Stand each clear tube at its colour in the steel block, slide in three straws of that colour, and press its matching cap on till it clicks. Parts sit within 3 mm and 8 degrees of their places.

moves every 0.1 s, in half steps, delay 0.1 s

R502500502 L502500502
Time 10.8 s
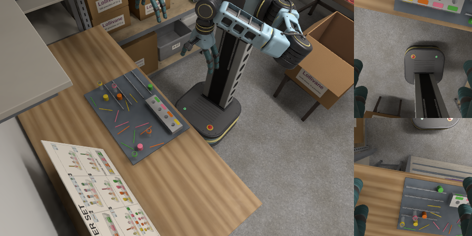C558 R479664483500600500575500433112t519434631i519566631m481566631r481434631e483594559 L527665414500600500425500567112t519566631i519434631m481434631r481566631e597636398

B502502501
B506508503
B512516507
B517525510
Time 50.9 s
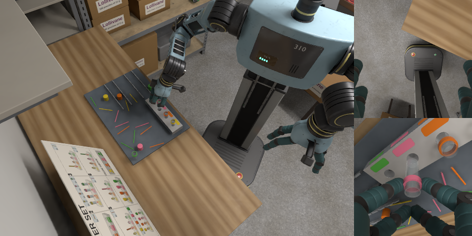C558 R485717403466594499502500400016t519484631i519516631m481503629r481491629e516680478 L583649314500600500412500548112t519566631i519434631m481434631r481566631e655620314

R502508502
R502512502498500502500
R502512500
R502512500
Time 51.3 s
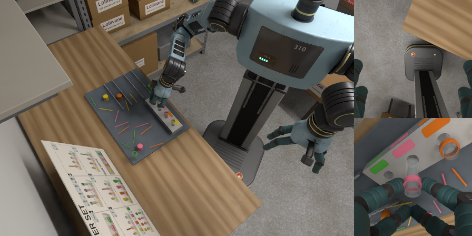C558 R485719403465594499502499400016t519484631i519516631m481503629r481491629e517680479 L583649314500600500412500548112t519566631i519434631m481434631r481566631e655620314

R502512502500500500500
R502514502
R502514502i500485494
R502514500
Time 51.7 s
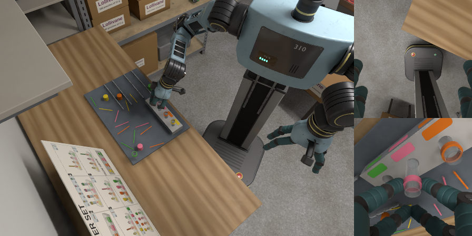C558 R485721404465594499502499400016t519484631i519516631m481503629r481491629e517680479 L583649314500600500412500548112t519566631i519434631m481434631r481566631e655620314

R502514502
R502514502
R502514502
R502512500
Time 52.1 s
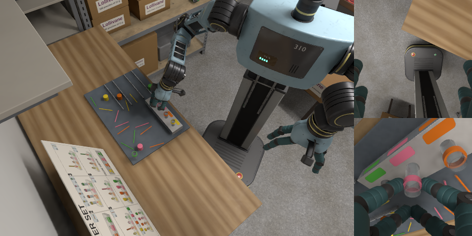C558 R485724404466594499502499400016t519484631i519516631m481503629r481491629e518681479 L583649314500600500412500548112t519566631i519434631m481434631r481566631e655620314

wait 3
Rt500507498i500487495m500493497r500507497
Rt500503499i500495498m500497499r500503499
Rt500499500i500501500m500501500r500499500
Rt500497500i500503500m500503500r500497500
Rt500495500i500505500m500505500r500495500
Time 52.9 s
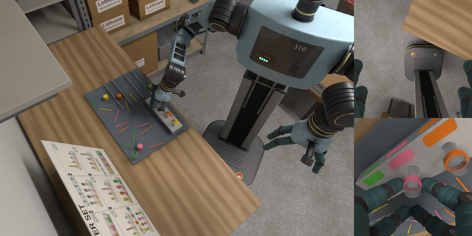C558 R485725403466594499502499400019t519482631i519517631m481505629r481490630e518681479 L583649314500600500412500548112t519566631i519434631m481434631r481566631e655620314

Rt500491500i500509500m500516501r500489501
Rt500493500i500506500m500517501r500489501
R500498502t500498500r500490501
Rm500508501
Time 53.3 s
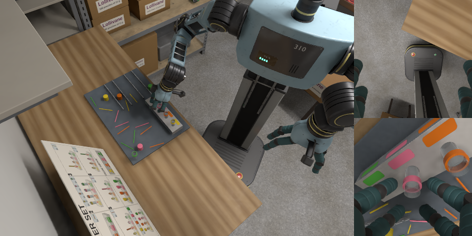C558 R485725403466594499502499400033t519474631i519524631m481520630r481479631e518681479 L583649314500600500412500548112t519566631i519434631m481434631r481566631e655620314

hold
hold
R502496502m500502500
R502494502m500501500
R502486502
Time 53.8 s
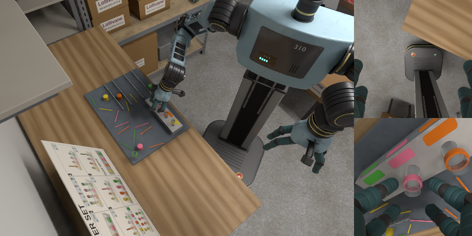C558 R485724403466594499502499400032t519476631i519524631m481524631r481477631e518681479 L583649314500600500412500548112t519566631i519434631m481434631r481566631e655620314

R502480502
R502472502e488494498
R502470502
R502472500
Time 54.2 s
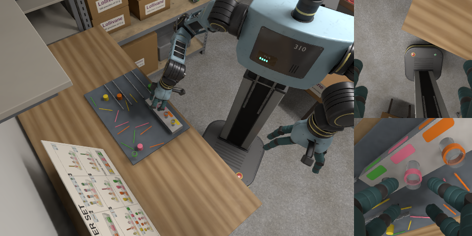C558 R485720404466594498502499400032t519476631i519524631m481524631r481477631e517680479 L583649314500600500412500548112t519566631i519434631m481434631r481566631e655620314

R502478500
hold
hold
hold
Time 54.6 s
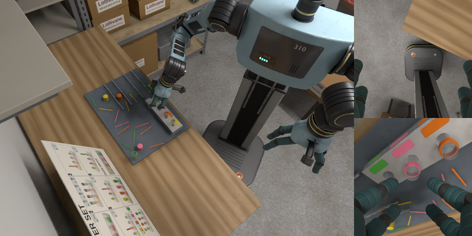C558 R485718403466594499502499400032t519476631i519524631m481524631r481477631e516680479 L583649314500600500412500548112t519566631i519434631m481434631r481566631e655620314

R502498502
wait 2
R502490502t500497500i500502500m500503500r500497500
R500482500
R496476488500498500500i500502500
R490474470500494500500
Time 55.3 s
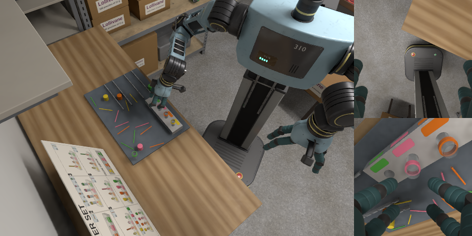C558 R485716403466594498502499400035t519474631i519525631m481526631r481474631e515680478 L583649314500600500412500548112t519566631i519434631m481434631r481566631e655620314

R473476426500484500500
R457476384500476500500
R444482355500472500500
R438486343500470500500
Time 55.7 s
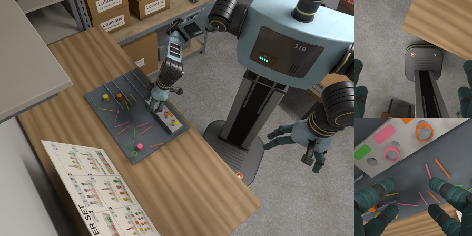C558 R480713390466594496511500401037t519473631i519526631m481527631r481474631e504681463 L583649315500600500412500548112t519566631i519434631m481434631r481566631e655620314

R438494339500470500500
R440500339498470500500
R444508343498470502500
R450516357498472502500e483478378
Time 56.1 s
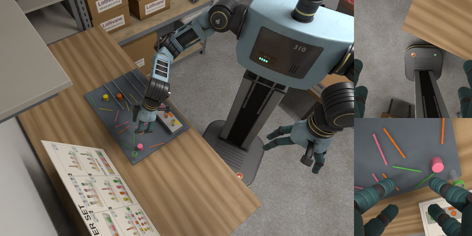C558 R469712363468594492527501404037t519473631i519526631m481527631r481474631e497681438 L583649314500600500412500548112t519566631i519434631m481434631r481566631e655620314

R463522394496478502500e489478414
R477522436e495486450
R490520470496494502500e502496478
R498516490
